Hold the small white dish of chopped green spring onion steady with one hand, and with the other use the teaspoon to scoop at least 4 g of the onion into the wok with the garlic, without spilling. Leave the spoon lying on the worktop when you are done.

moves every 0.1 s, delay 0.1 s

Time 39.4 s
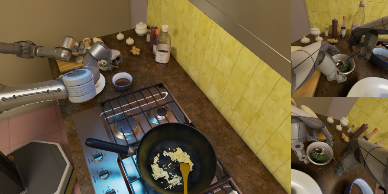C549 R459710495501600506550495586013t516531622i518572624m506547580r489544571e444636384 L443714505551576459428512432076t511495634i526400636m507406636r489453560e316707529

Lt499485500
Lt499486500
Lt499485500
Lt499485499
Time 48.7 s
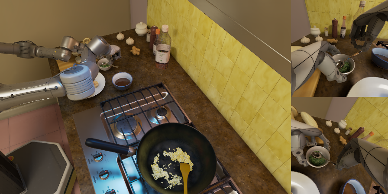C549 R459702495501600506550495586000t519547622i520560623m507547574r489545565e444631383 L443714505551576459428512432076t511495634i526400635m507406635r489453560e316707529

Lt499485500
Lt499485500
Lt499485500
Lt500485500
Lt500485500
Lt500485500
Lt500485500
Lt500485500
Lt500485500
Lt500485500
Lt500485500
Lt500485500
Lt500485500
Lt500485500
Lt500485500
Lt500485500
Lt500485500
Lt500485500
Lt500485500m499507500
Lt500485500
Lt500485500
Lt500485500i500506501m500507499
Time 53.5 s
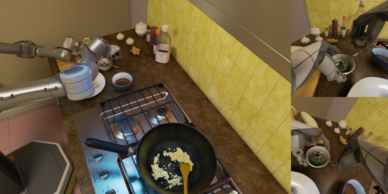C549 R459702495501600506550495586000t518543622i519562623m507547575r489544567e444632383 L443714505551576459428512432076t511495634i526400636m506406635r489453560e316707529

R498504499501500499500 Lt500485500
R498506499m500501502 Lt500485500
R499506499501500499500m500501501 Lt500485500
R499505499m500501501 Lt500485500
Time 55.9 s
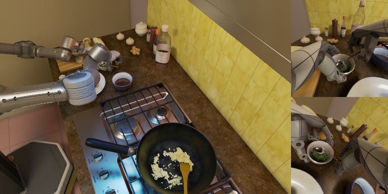C549 R459711495502600508550492586011t517532622i518572624m507547580r489544571e445638382 L443714505551576459428512432076t511495634i526400635m507406635r489453560e316707529

Rt501505500i501496500 Lt499485500
Rt501504500i500496500 Lt499485500
Rt501504500i500496500 Lt499485500
Rt501504500i500496500 Lt499485500
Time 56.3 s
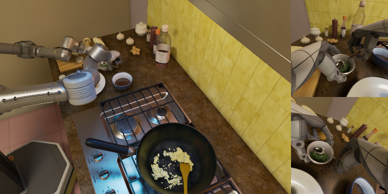C549 R459711495502600508550492586003t518538622i519566624m507547580r489544571e445638382 L443714505551576459428512432076t511495634i526400635m507406635r489453560e316707529

Rt501504500i501496500 Lt499485500
Rt501504500i501496500 Lt499485500
Rt500501500i500498500 Lt499485500i500506501
Rt501504498i500495497m500500499r500500499 Lt499485500
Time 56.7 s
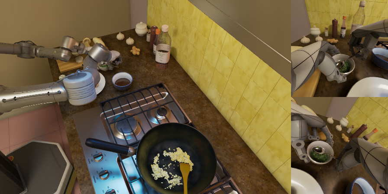C549 R459711495502600508550492586000t518542622i519563624m507547580r489544571e445638382 L443714505551576459428512432076t511495634i526400635m507406635r489453560e316707529

Rt501510496i502489494m500500497r500500497 Lt499485500
Rt501514494i502486492m500500496 Lt499485500
Rt501510496i502491496r500500497 Lt499485500
Rt500506498i501495498m500500497r500500497 Lt499485500
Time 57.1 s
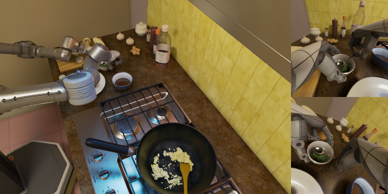C549 R459711495502600508550492586000t519544622i519560623m507547577r489544569e445638382 L443714505551576459428512432076t511495634i526400636m507406635r489453560e316707529

Rt500503499i501497499m500500497r500500497 Lt499485500
Rt500503499i500497499r500501498 Lt499485500
Lt499485500
Lt499485500
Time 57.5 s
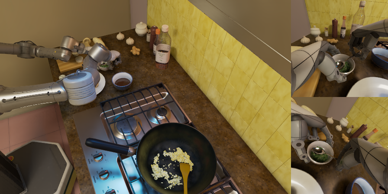C549 R459711495502600508550492586000t519544622i520560623m507547574r489544565e445638382 L443714505551576459428512432076t511495634i526400636m507406635r489453560e316707529

Lt499485500
Rm500500501r500500501 Lt499485500
Lt500485500
Lt500485500
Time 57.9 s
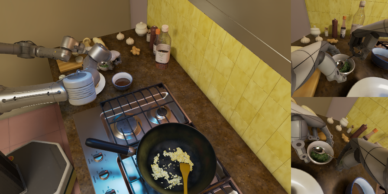C549 R459711495502600508550492586000t519544622i519560623m507547574r489545565e445638382 L443714505551576459428512432076t511495634i526400636m507406635r489453560e316707529

Lt500485500
R499499500 Lt500485500
R499498500 Lt500485500
R499496500 Lt500485500
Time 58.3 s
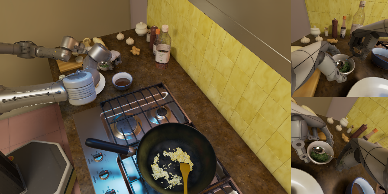C549 R459711495502600508550492586000t519544622i519560623m507547574r489545566e445638382 L443714505551576459428512432076t511495634i526400636m507406635r489453560e316707529

R499493499 Lt500485500
R499490499 Lt500485500
R499487500t500504499 Lt500485500i499506500
R498486500t500505498i501496498 Lt500485500
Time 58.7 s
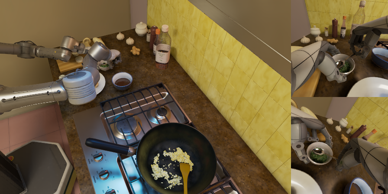C549 R459708495502600508550492586000t519544622i519560623m507547574r489545566e444637382 L443714505551576459428512432076t511495634i526400636m507406635r489453560e316707529

R498486499t500506498i501495498 Lt500485500
R499488499t500506498m500501499r500500499 Lt500485500
R499491499t500506497i501494497 Lt500485500
R499495500t500507497i501493497 Lt500485500
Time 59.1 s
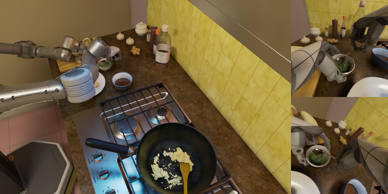C549 R459703495502600508550492586000t519544622i519561624m507547574r489545566e444633382 L443714505551576459428512432076t511495634i526400635m507406635r489453560e316707529

Rt500507496i501492496m500500499r500500499 Lt500485500
Rt500508497m500500498 Lt500485500
Rt500504498i501495498m500500499 Lt500485500
Lt500485500
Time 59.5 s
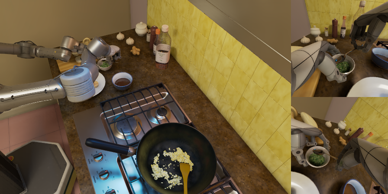C549 R459702495502600508550492586000t519544622i519560624m507548572r489545564e444633382 L443714505551576459428512432076t511495634i526400635m507406635r489453560e316707529

Rt500504498m500500502r500500501 Lt500485500
R499498499t500504498 Lt500485500
R499496499t500505498 Lt500485500
R498495499t500505498 Lt500485500
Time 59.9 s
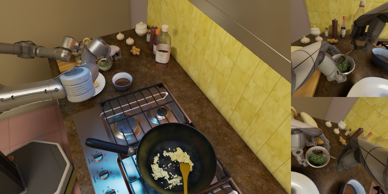C549 R459702495502600508550492586000t519544622i519560624m507548573r489545565e444633382 L443714505551576459428512432076t511495634i526400635m507406635r489453560e316707529

R498495500t500506498i501494497m500500499r500500499 Lt500485500
R499495500t500507498i501493497m500500498r500501498 Lt500485500
R499495500t500507497m500500497 Lt500485500
R499496500t500507497r500501498 Lt500485500
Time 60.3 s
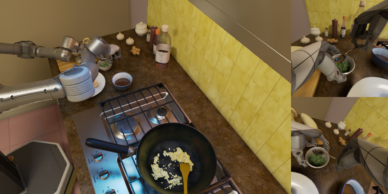C549 R459700495502600508550492586000t519544622i519560624m507548573r489545564e444632381 L443714505551576459428512432076t511495634i526400635m507406635r489453560e316707529

Rt500506498 Lt500485500
Rt500504498i501495497 Lt500485500
R498499499t500504498m500500501r500499501 Lt500485500
Lt500485500
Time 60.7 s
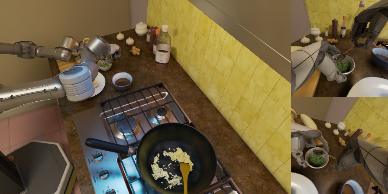C549 R459699495502600508550492586000t519544622i519560624m507548571r489546563e444631381 L443714505551576459428512432076t511495634i526400635m507406635r489453560e316707529

Rt500505498i501494497r500499502 Lt500485500
Rt500506498r500500501 Lt500485500
R499501500t500507497i501493496r500501499 Lt500485500
R499505500t500508497i502492496m500500499 Lt500485500
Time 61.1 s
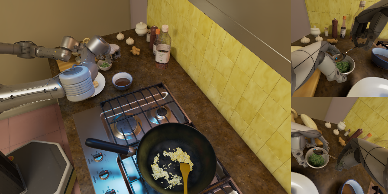C549 R459700495502600508550492586000t519544622i519560624m507548572r489545564e444631381 L443714505551576459428512432076t511495634i526400635m507406635r489453560e316707529

R499508499t500508497r500501498 Lt500485500
R499510499t500507498i501493497m500501498 Lt500485500
R499512499t500507497e501509504 Lt500485500
R498513500t500506497e501509503 Lt500485500
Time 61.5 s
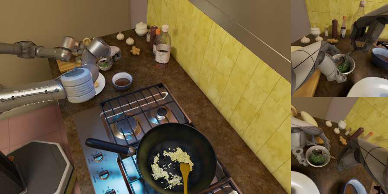C549 R459704495502600508550492586000t519545622i519561624m507548570r489546562e444634382 L443714505551576459428512432076t511495634i526400635m507406635r489453560e316707529

R498511500t500504498i501495497m500499501r500499501e501510503 Lt500485500
R499510499t499504498m500499502r500499502e500507504 Lt500485500
R499507500t499505498m500499503 Lt500485500
R499504500t500504498i501495498 Lt500485500
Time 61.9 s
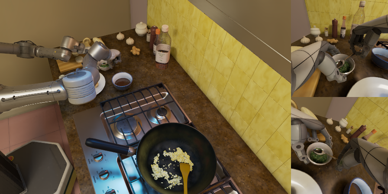C549 R459709495502600508550492586000t519544622i519560624m507547571r489545564e445637382 L443714505551576459428512432076t511495634i526400635m507406635r489453560e316707529

R499501500t500504498r500500501 Lt500485500
Rt500504498 Lt500485500
Rt500505498 Lt500485500
Rt500505498m500500501 Lt500485500
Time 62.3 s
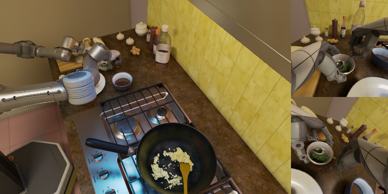C549 R459710495502600508550492586000t519544622i519560624m507547572r489545565e445637383 L443714505551576459428512432076t511495634i526400635m507406635r489453560e316707529

Rt500505498 Lt500485500
Rt500505498 Lt500485500
Rt500505498 Lt500485500
Rt500502499i501498499 Lt500485500
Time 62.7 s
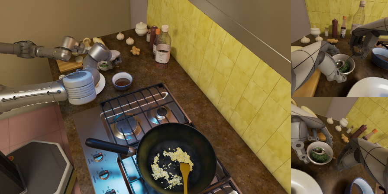C549 R459710495502600508550492586000t519544622i519560624m507547573r489545565e445637383 L443714505551576459428512432076t511495634i526400635m507406635r489453560e316707529

Rt500499500i500499500 Lt500485500
Ri500501500 Lt500485500
Rt500499500 Lt500485500
Rt500499500i500502500 Lt500485500
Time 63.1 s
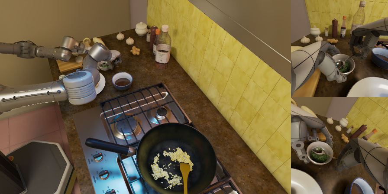C549 R459710495502600508550492586000t518543622i519560624m507547573r489545565e445637383 L443714505551576459428512432076t511495634i526400635m507406635r489453560e316707529

Rt500498500i500502500 Lt500485500
Rt499495500i499505500 Lt500485500m499507499
Rt499491500i499508500m500500503r500499503 Lt500485500
Ri499506500m499500505r500499505 Lt500485500
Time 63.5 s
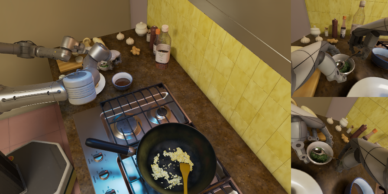C549 R459710495502600508550492586000t518539622i519564624m507547573r489545565e445637383 L443714505551576459428512432076t511495634i526400635m506406635r489453560e316707529

Rm499500505r500499505 Lt500485500i500506501
Lt500485500
Rt500499500m500500502r500500502 Lt500485500
Lt500485500
